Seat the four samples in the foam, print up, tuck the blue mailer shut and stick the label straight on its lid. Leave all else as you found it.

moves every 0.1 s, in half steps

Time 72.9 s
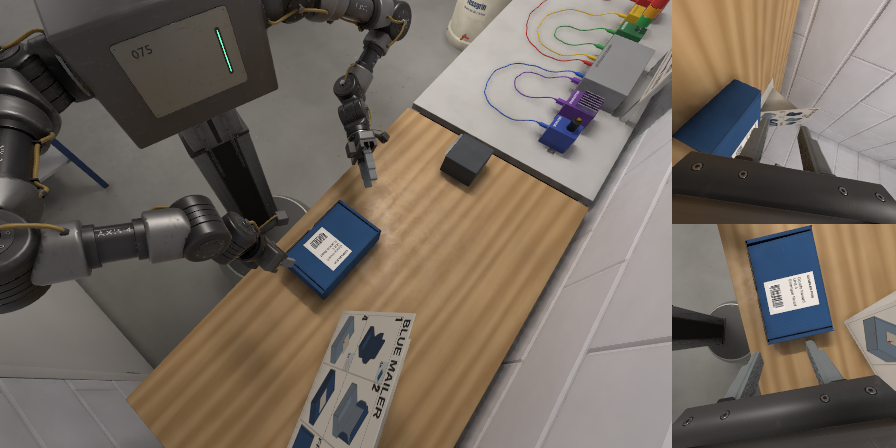C564 R464689323527594522574494433060e395595285 L521695376520521404519403483040e536654490

hold
hold
hold
hold
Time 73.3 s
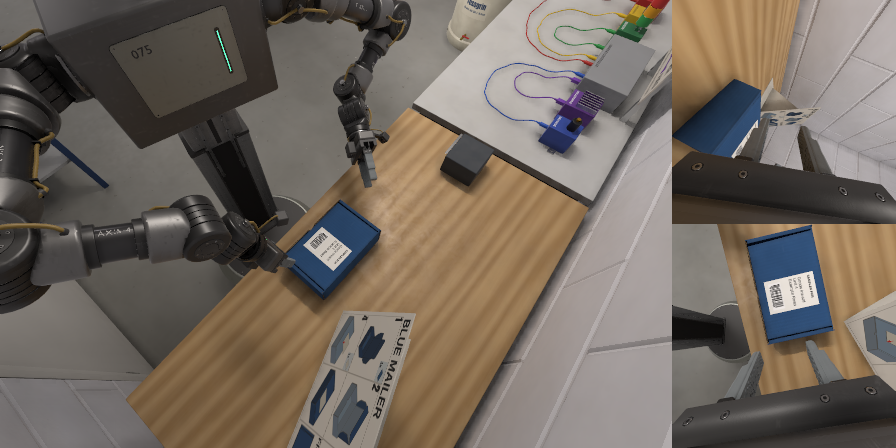C564 R464689322527594522574494433060e395595285 L521695376520521404519403483040e536654490

hold
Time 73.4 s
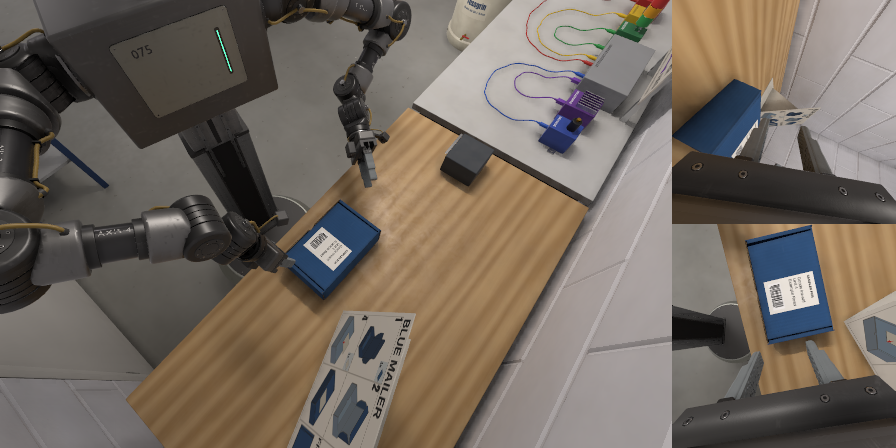C564 R464689322527594522574494433060e395595285 L521695376520521404519403483040e536654490

hold
R500500500
done
